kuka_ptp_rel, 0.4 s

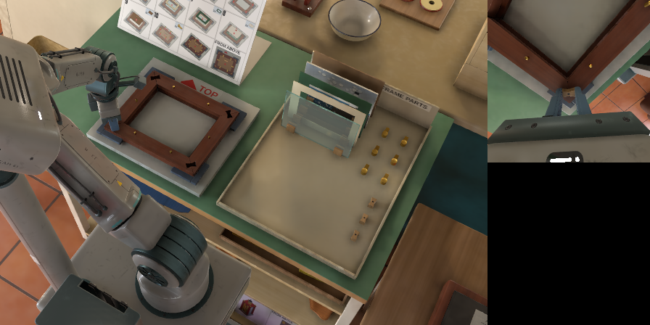R joints -91 51 -52 109 54 48 55, 357 382 52, 1 -2 -100, -71 -70 0, 22. Torso joints 581. Base. Camera -280 -302 1319, 47 23 -85, 49 -87 4

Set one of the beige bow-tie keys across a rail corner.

PTP_REL {A1 0.41, A2 0.18, A3 0.31, A4 -0.05, A5 0.30, A6 -0.11, A7 -0.39}
GRIP(13.1)
